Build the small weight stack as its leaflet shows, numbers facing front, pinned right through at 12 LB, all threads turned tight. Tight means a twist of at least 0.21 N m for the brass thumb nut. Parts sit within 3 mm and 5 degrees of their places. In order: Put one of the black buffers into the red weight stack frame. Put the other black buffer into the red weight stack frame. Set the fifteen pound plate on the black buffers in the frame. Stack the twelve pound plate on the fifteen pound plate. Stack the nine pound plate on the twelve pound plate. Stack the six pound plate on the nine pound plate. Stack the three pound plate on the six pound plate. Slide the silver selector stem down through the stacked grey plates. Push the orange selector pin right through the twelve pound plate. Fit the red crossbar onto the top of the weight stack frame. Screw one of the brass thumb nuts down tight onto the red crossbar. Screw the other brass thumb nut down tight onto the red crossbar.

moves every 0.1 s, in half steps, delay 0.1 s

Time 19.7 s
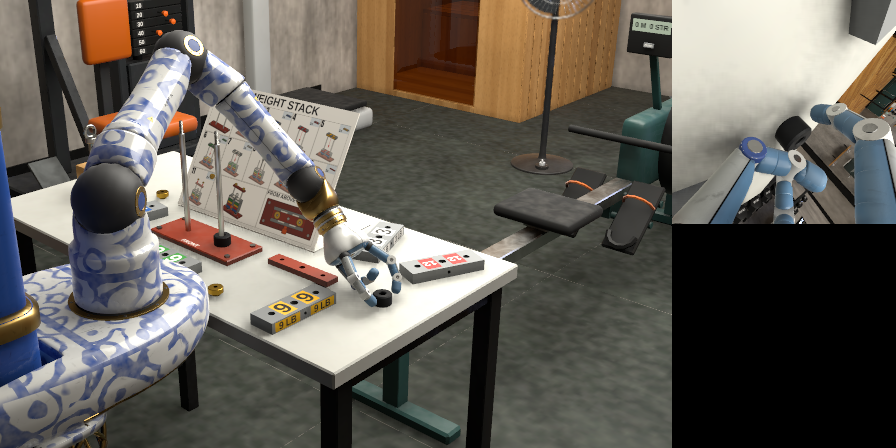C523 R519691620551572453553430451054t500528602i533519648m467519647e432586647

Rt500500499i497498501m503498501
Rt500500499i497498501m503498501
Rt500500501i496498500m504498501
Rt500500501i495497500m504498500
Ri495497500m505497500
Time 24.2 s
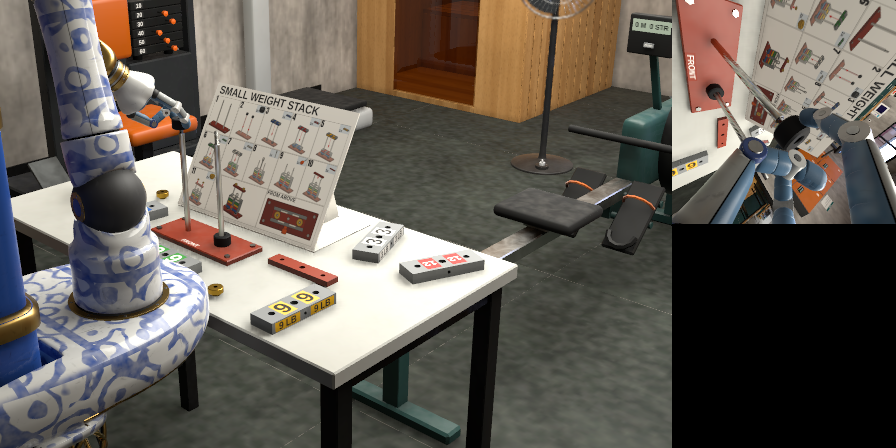C523 R418632695561571536559429539040t500529603i524513649m476512649e394548604

R500564498
R500584500
R500600500e451536544
R500608500e444546547
R500608500e446552549
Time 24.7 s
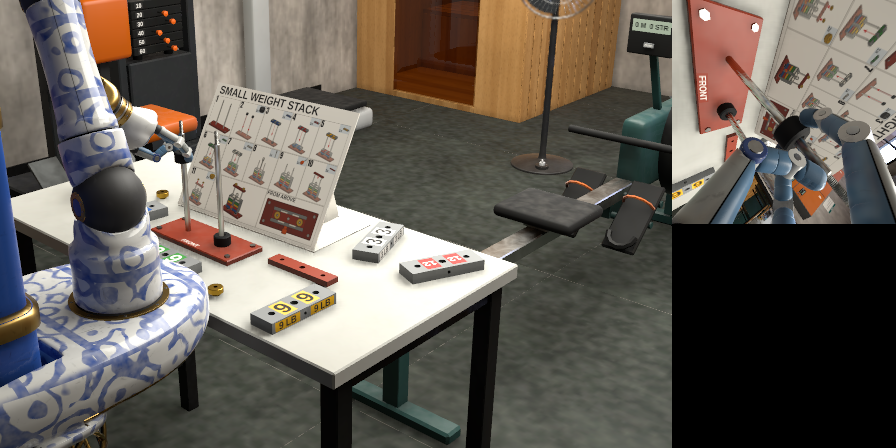C523 R418654695561571536559429539040t500528603i524513649m476512649e384556614

R500608498e449560551
R500604498e448564547
R500588500e455562539
R500570500e465552529
R500548498e477538519
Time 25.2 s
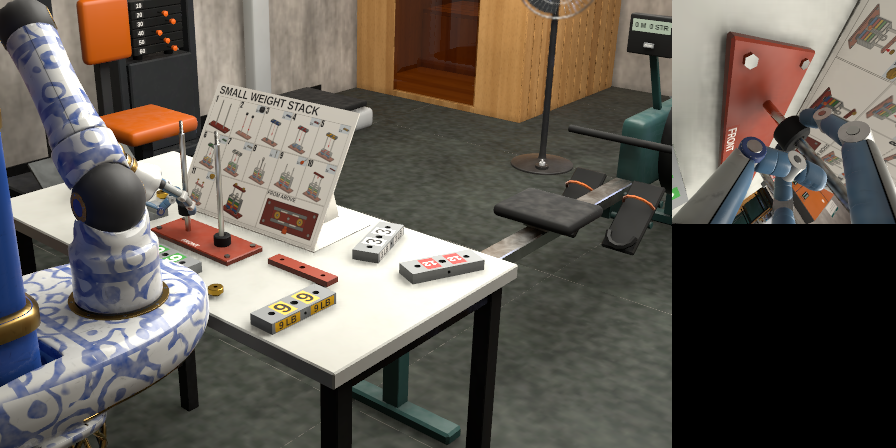C523 R418682695561571536559429539040t500528603i523513649m476512649e371573626

R500530498e486524511
R500514500e493512505
Re498504500
hold
hold
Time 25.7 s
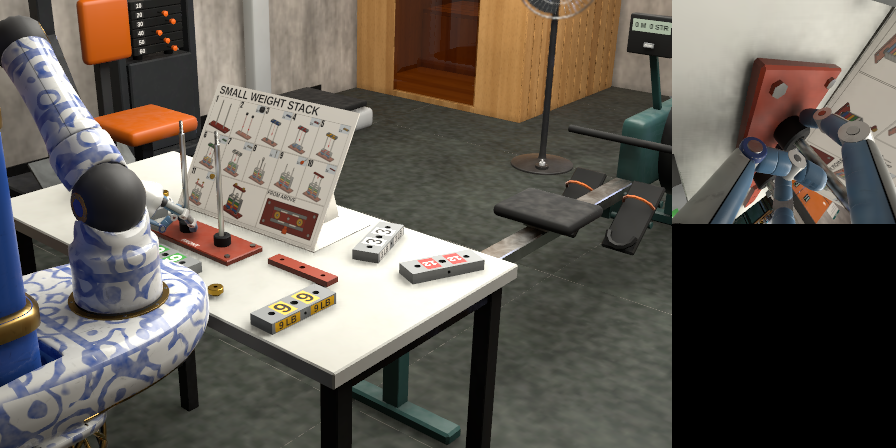C523 R418688695561571536559429539040t500529603i523513649m476513649e369576628

hold
hold
Rt500500499i504502500m496503500
Rm496502500
Ri503502499
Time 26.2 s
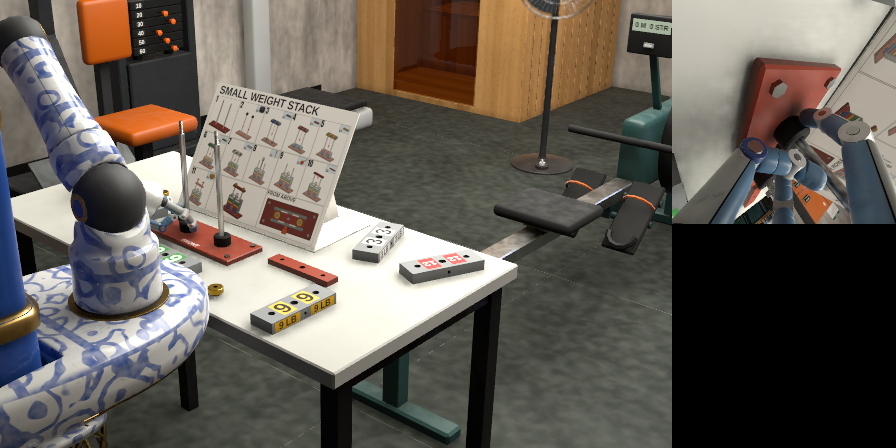C523 R418687695560571536559429539042t500528602i525514649m474514649e369576628

Ri503502499m496502499
Rt500500501i503502499m497502499
Ri503502499m498503499
Ri503502499m498503499
Ri503503500m498503499
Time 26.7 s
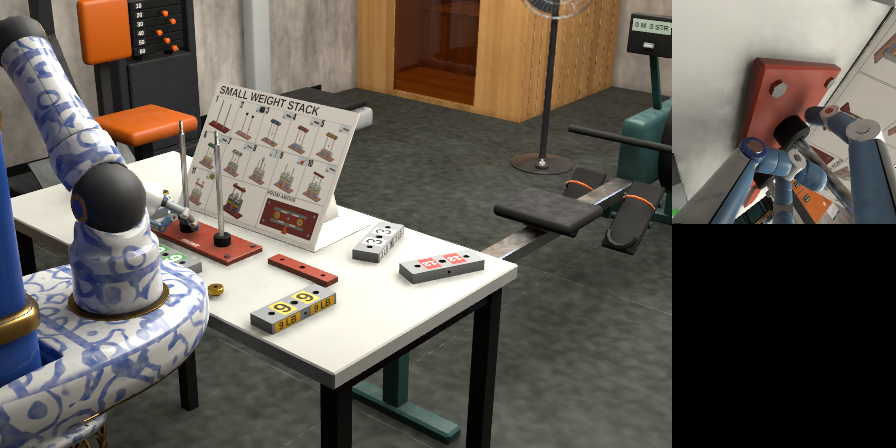C523 R418687695560571536559429539049t500528603i529516647m470517648e369576628

Rt500500499i504503500m497502499
Ri504503499m496502499
Ri504502500m496502500
Ri503502500m497502500
R495496497t500500501i502501500
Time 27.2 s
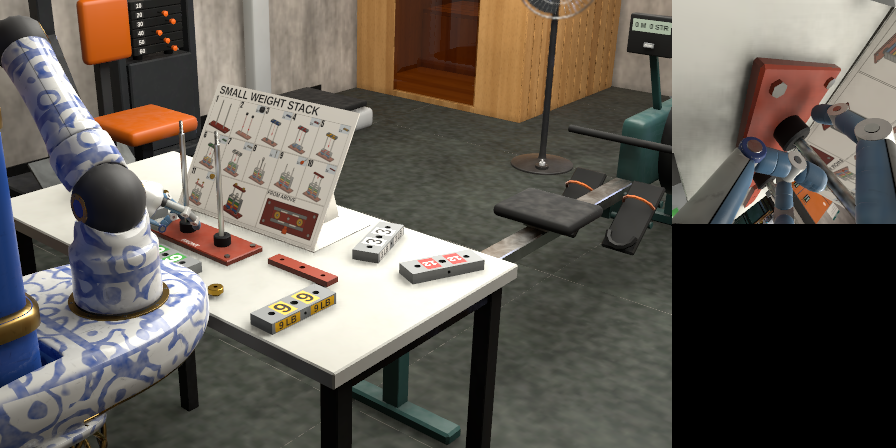C523 R418687695560571536559429539057t500529602i534520647m465520647e369576628

R479478486
R463460475t500499500
R458454471t500500499
R463460475
R479476486t500500501
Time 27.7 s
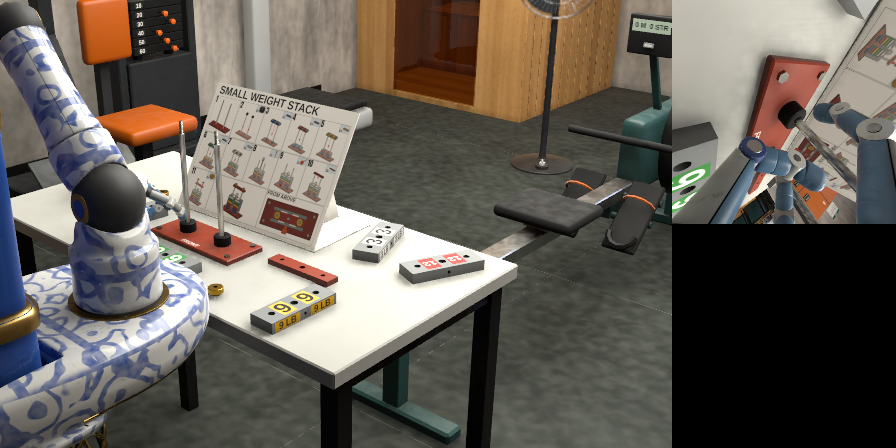C523 R409678690560571537559430540058t500528602i536521647m464521647e370567619

R493492495t500500501
hold
hold
R492494512507514513500t500489517i488493500m512493500
R483488526512530530500t500455540i493496500m507496500
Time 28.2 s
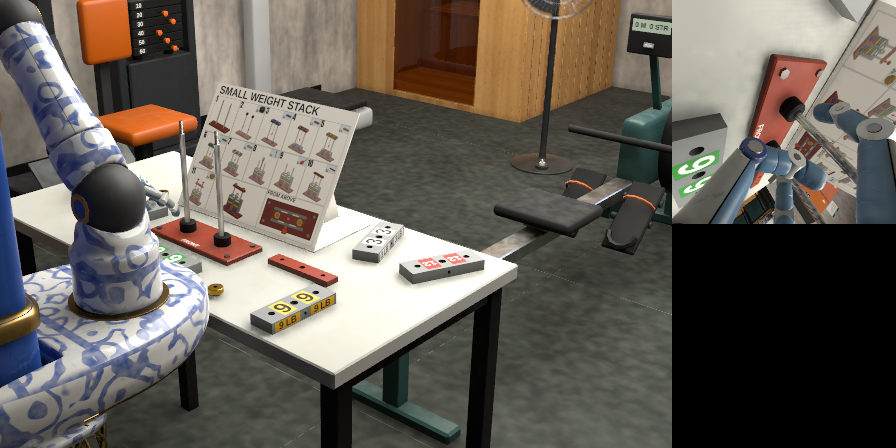C523 R408677690559572536563431536054t500526607i534520647m466520647e372566619

R477484537513544544500t500439540i499500500m501499500
R470484544514556554500t500447524i509505499m491505499
R465486550513564557500t500465507i514508500m486508500
R463490550509568555500t500472502i516509500m484509500
R465498550504570552500t500479500i513507500m487508500
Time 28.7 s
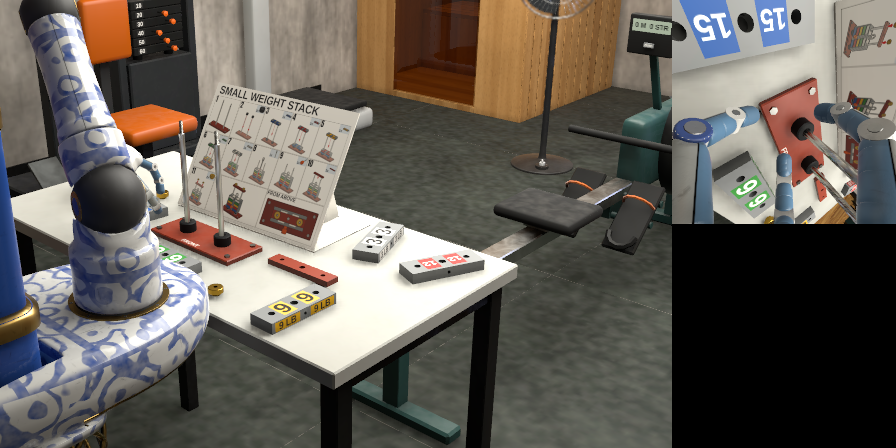C523 R400674700539590522592462492071t500460647i539523647m461522647e384564625

R465504552500572551500
R467510551495572546500
R468512547491570540500
R475514537492556532500m499500500
R481512526492540524500
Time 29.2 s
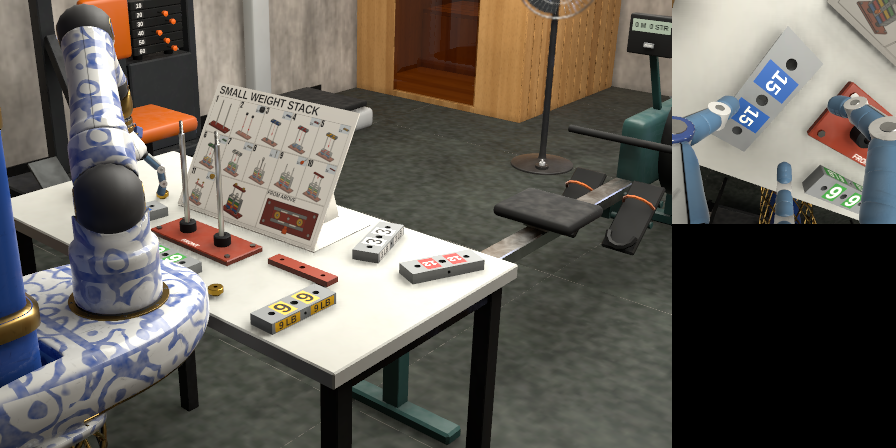C523 R389676713506600503572498431098t500443646i549528647m451529647e395575641

R490506514494522513500
hold
hold
hold
R500520498500502500500e505504505
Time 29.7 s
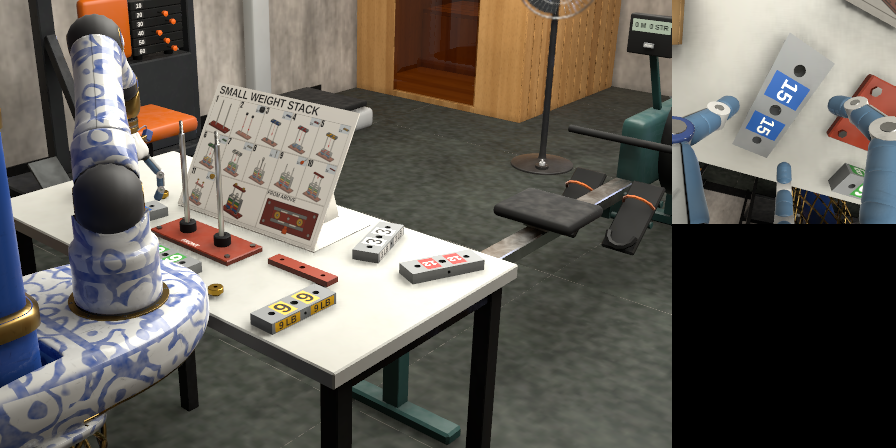C523 R388677715500600500566500424098t500443646i549528647m451528647e396578643

R500538498
R500540498502502500500
R500536498
R500530500
R500528500
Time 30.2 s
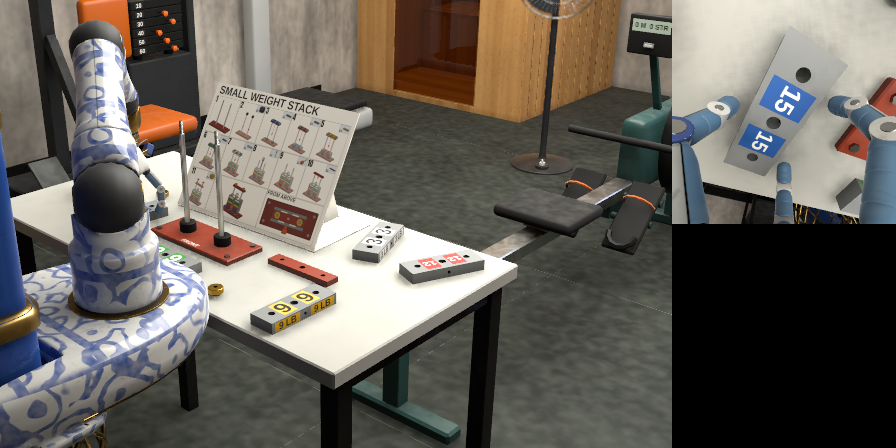C523 R388687715500600500564500423098t500443646i549528647m451528647e396582646

R500516500
R500504500
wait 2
Rt500506500i495497500m504497500
Rt500512500i490495500m509495500
Ri489494500m510494500
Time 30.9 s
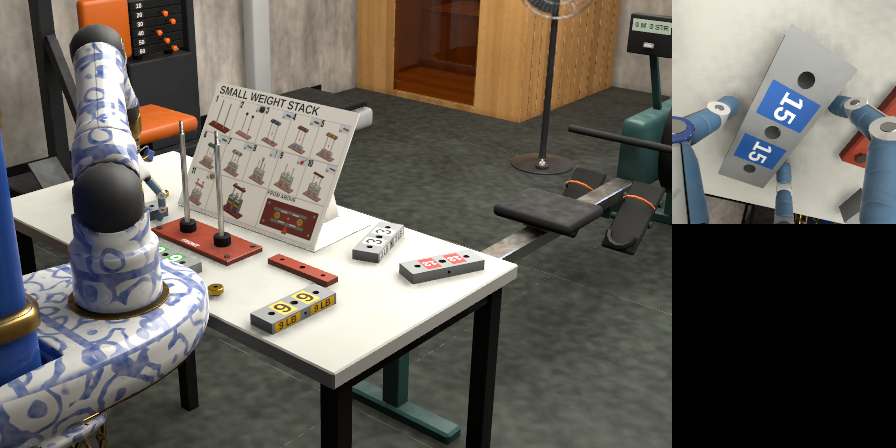C523 R388689715500600500564500423093t500446646i547527647m452527647e396583646

Rt500510500i491495500m510494500
Rt500499500i496497500m504498500
Ri500499500m504498500
Rt500506499i493496499m507496499
Rt500519497i478487494m522487494
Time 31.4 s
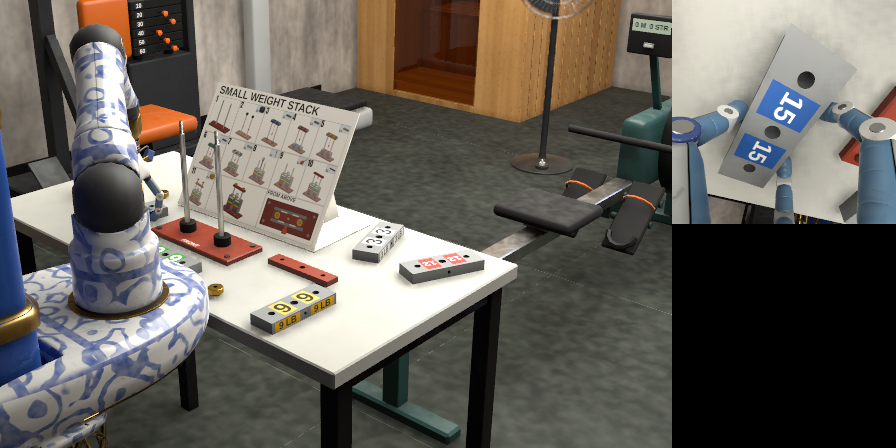C523 R388689715500600500564500423074t500453646i538522647m462522647e396583646

Rt500530492i466480486m533480486
Rt500532490i469479485m531479485
Rt500526494i486483493m514483493
Rt500518496i504486499m495487500
Rt500513498i513489502m486490502
Rt500509498i515492502m484493502
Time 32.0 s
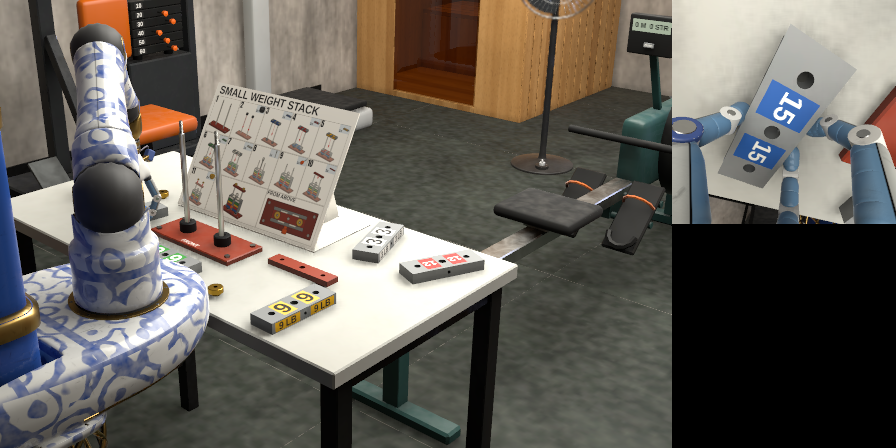C523 R388689715500600501564501423052t500455646i520520643m480520643e396582646

Rt500507499i515495502m484495502
Rt500518496i505488499m495489499
Rt500528493i487481493m514481494
R498500500t500535489i477476487m524476488
Rm522476488
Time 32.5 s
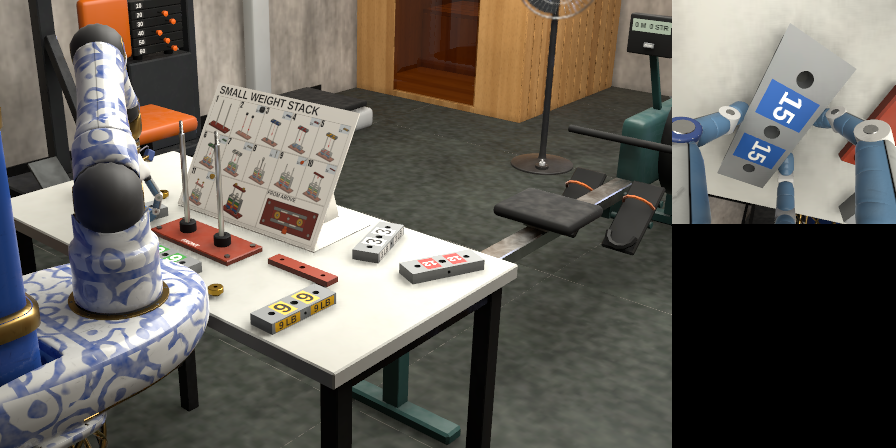C523 R388689715500600501564500423061t500454646i528519645m471520645e396583646

R498486498500498500500t500532490
R499458494500494500500i482477488m517477489
R504428479500482500500i485477489m515477489
R511400453500466500500i487477490m513477490
R517396431500450500500
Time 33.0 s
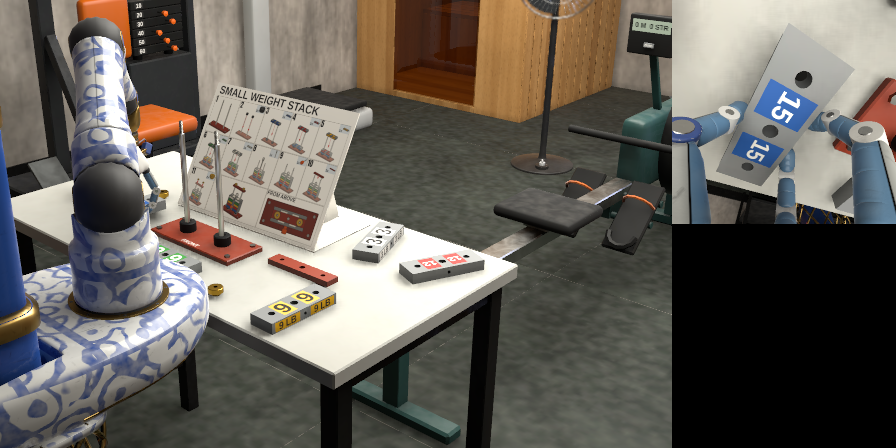C523 R388683713500600500569500428056t500454646i524518644m475518645e397578643

R519400417500438500500i488476490m512477491
R524404414498432502500
R531404417498430502500i489476490m510477491
R540402423500428500500
R550400431498426500500i490476491m509476492
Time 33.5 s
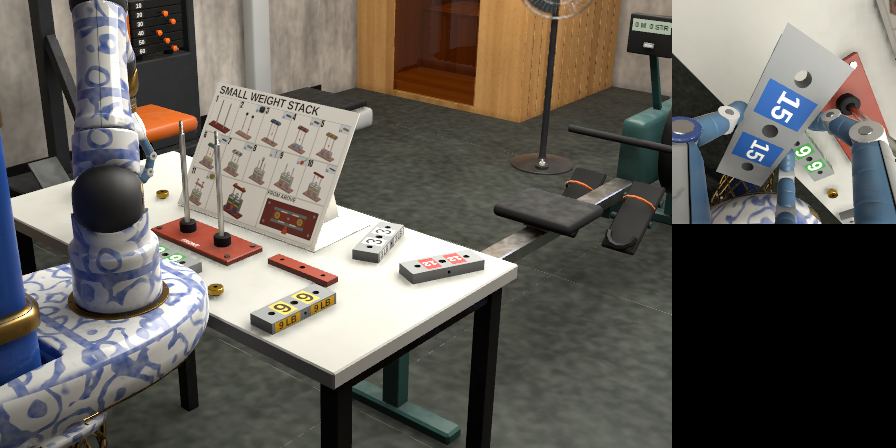C523 R395656690500600501599500483056t500453646i524518645m475518645e407551617

R560398442498426500500
R570400452498426500500i491475491m508476492
R574402461498426500500
R576404469498430500500i493475492m507476492
R567416477498440502500i477484486m523484486
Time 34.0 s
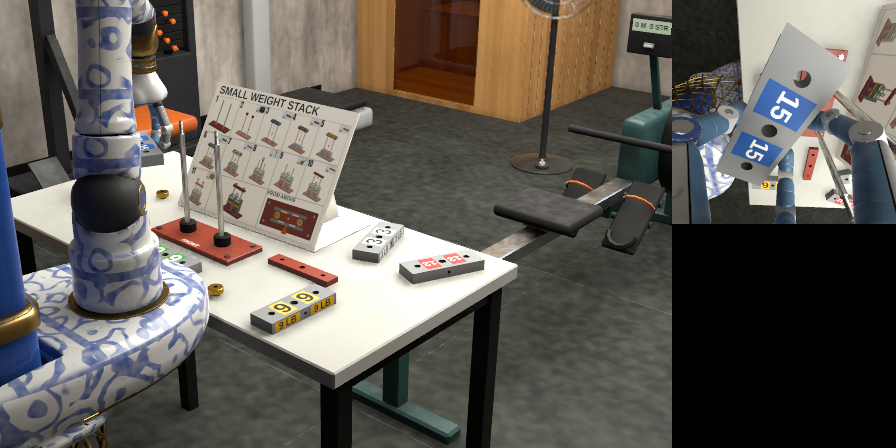C523 R412631676501600501586499550056t500452646i525517645m475517645e414543596

R553434482498454500500
R532458488498472500500
R515478495i486481490m513482491
R504488499498498500500i490480492m510481492
hold
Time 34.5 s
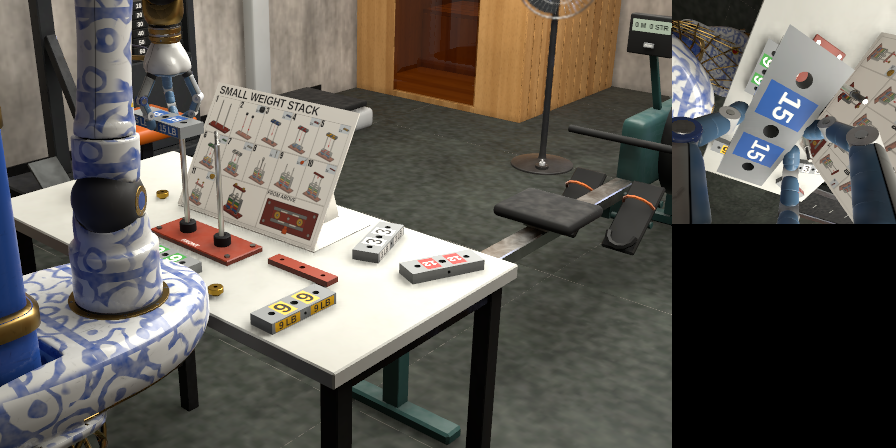C523 R421620673500600501568499573048t500454646i515519642m483519642e415542592

Ri491479492m509480492
R510492510
R525494536i492478492m508479493
R542496557500500498500
R550500568
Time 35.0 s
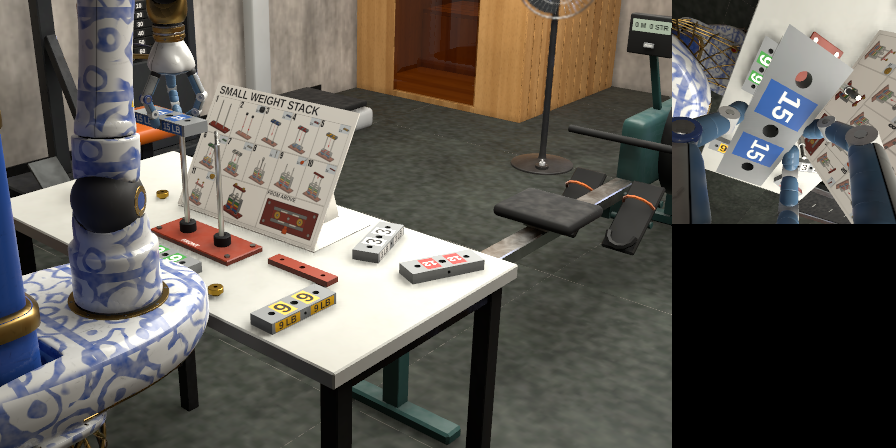C523 R425620678500600501568499573048t500454646i516518642m483518642e417544600

R544504559500498498500
R531512543i493478492m507479492
R517520523
R505528507i486483490m514483490
R502534500
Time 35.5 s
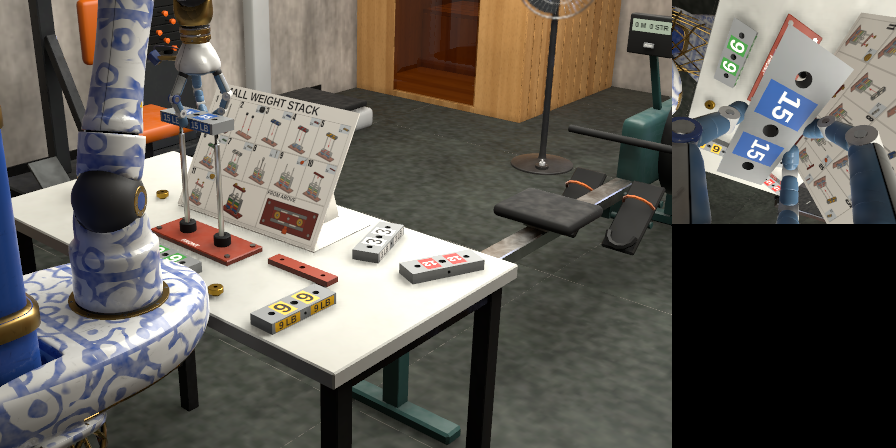C523 R434626690502600500567498574048t500454646i516518642m483518643e420549611

R500532498
R500542498
R500560498
R500580500
R500596500
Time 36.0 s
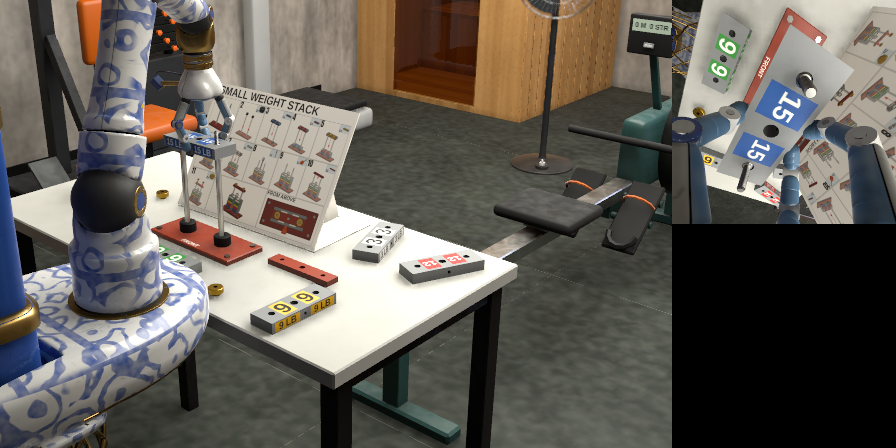C523 R434641690502600500568498574048t500454646i515519642m484519642e421551615

R502606500
R502610500
R502602498
R502586500i490482491m510483492
R502560500
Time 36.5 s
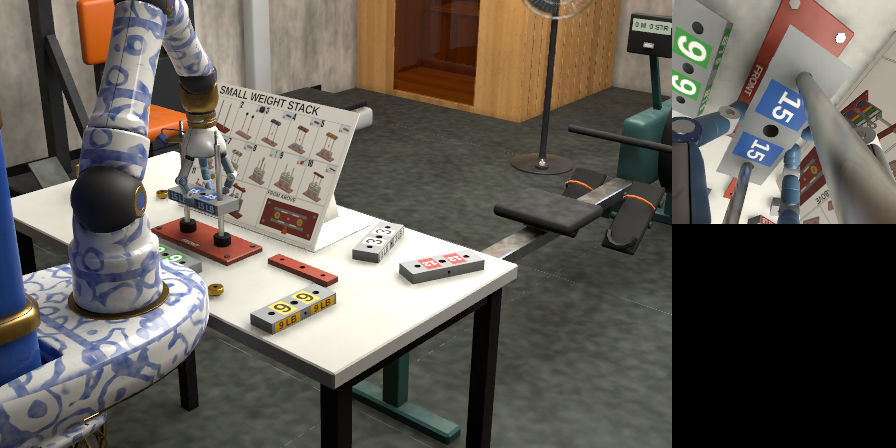C523 R434669690502600500568498574046t500454646i513519641m486519642e423558625

R502536500
R502516502
hold
R502496500i492482493
hold
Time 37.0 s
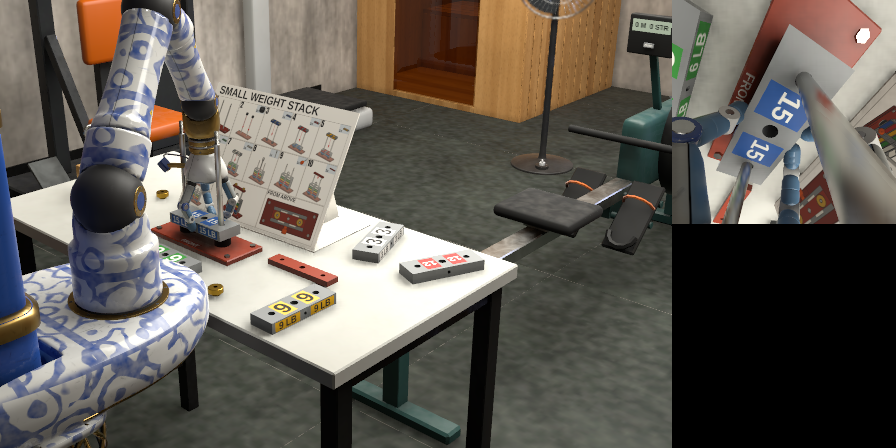C523 R434680690502600501567498574046t500454646i513518641m486518641e424562631

hold
R502502500t500517497i494493497m506493497
Rt500500499i499500500m501500500
Rt500499500i501500500m499500500
Rt500499500i502500500m498500500
R500500500t500499500i503501500m497501500
Rt500499500i503501500m496501500
Rt500493500i517505503m483505503
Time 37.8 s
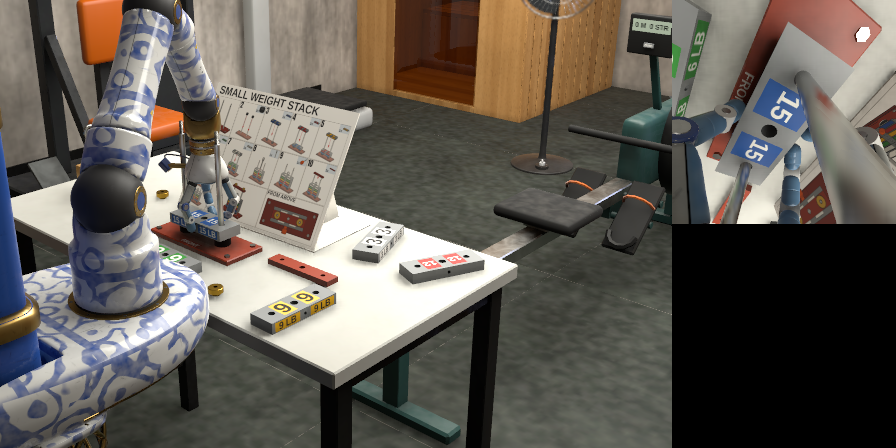C523 R434680691502600500568498574050t500450646i514520641m485520641e424563631

Rt500486501i527508505m474508505
Rt500486500i529508504m473508504
Rt500493500i520505502m481505502
Rt500501500i511502501m489503501
Rt500504500
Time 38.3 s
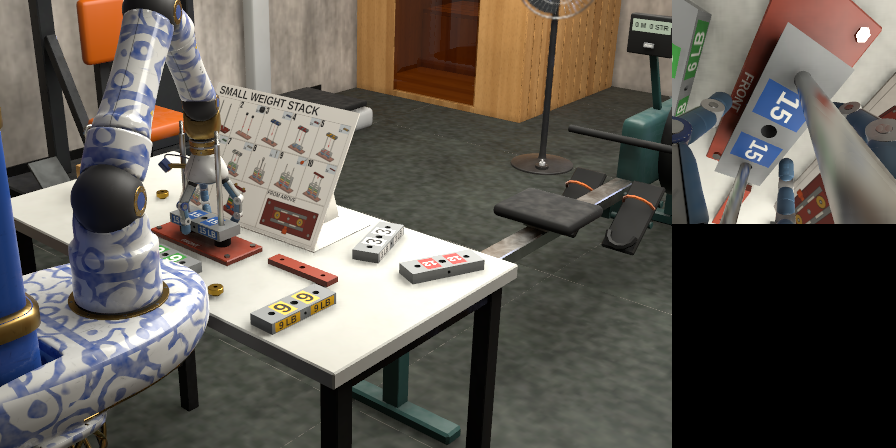C523 R434680691502600500567498574096t500435646i544528646m456528646e424563631

R500494500t500505500i503501500m497500500
R500470500t500505500
R500440498t500504500i501500500
R500408498
R500388500
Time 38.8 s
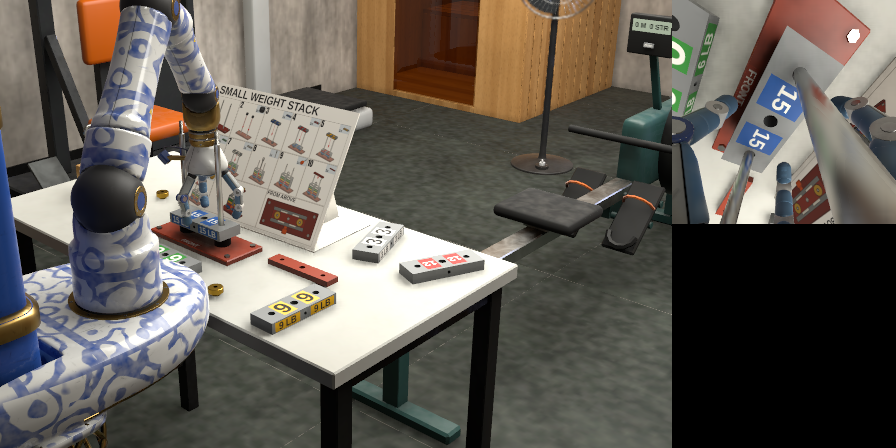C523 R434671690502600501567498574099t500442646i549529646m451528647e423557625

R500378502498500502500
R500376502
R502374500
R502376500
R510378498498506502500
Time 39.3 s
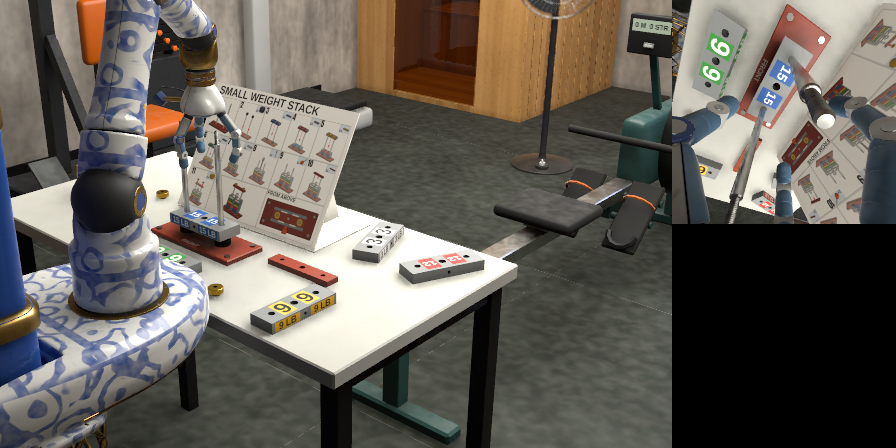C523 R434638691501600501567499574098t500443646i549528647m451528647e421550613

R525388493498512502500
R563424478498530500500
R598464467498546500500
R615494462498554500500
R619512461500556500500
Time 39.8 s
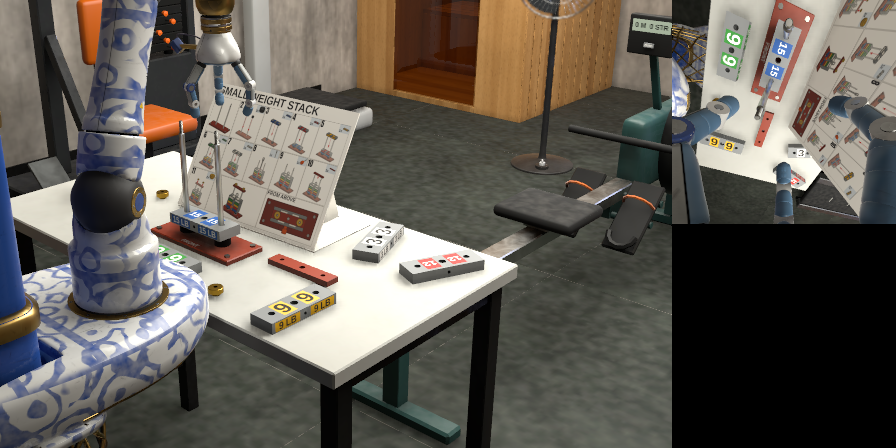C523 R450618685500600500584500554098t500443646i549528647m451528647e425548608

R614528460500556500500
R611540460500552498500
R605552464500550498500
R601560464500548498500
R599566465500548498500
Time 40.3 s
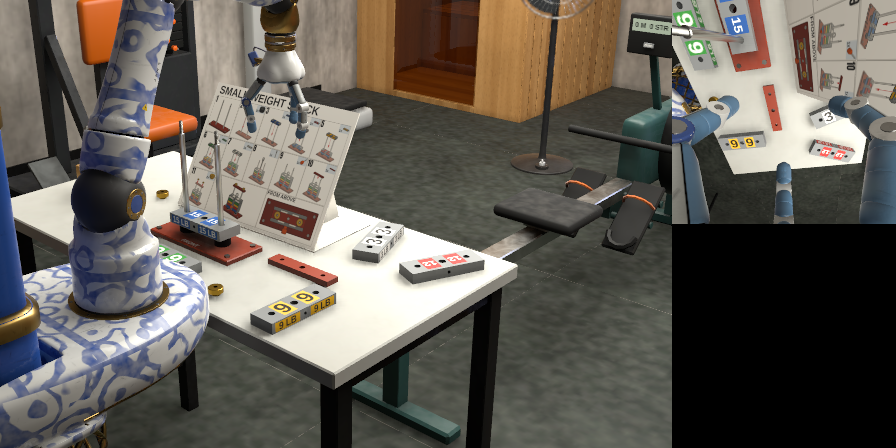C523 R477627675499600500599501511098t500443646i549528647m451528647e432550609

R599566467500548498500
R599566467500548498500
R599566465500548498500
R599566467502546498500
R599566467502546498500
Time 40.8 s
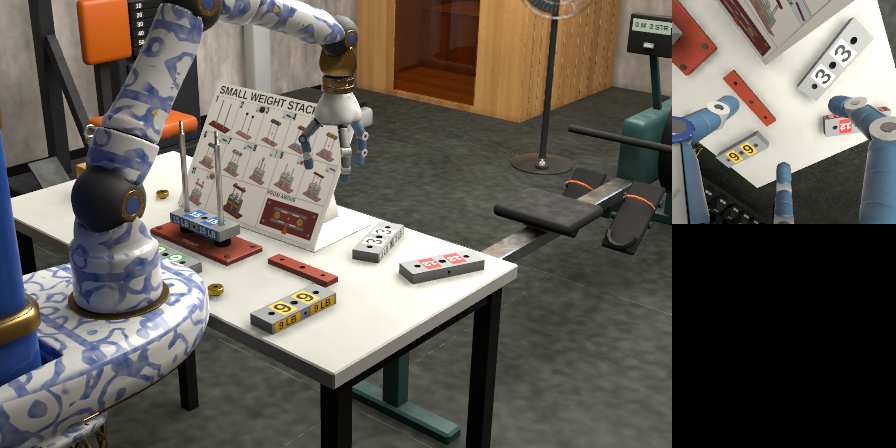C523 R504645665499600499594500466098t500443646i549528647m451528647e445558616

R599566467500548498500
R599566467500548498500
R599566467502546498500
R599564467502546498500
R598564467502546498500
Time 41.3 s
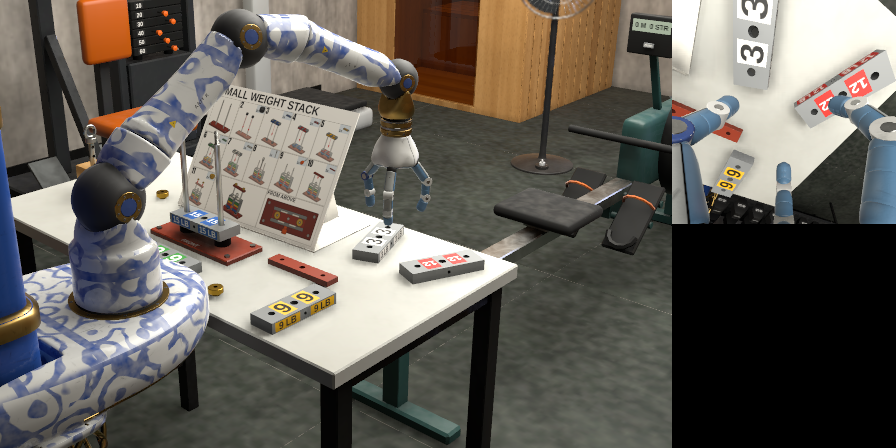C523 R531663656499600499570500429098t500443646i549528647m451528647e463574621

R592562470502544498500
R573548476502534498500
R552534484502524498500
R527518495502514498500
R508506500500504498500
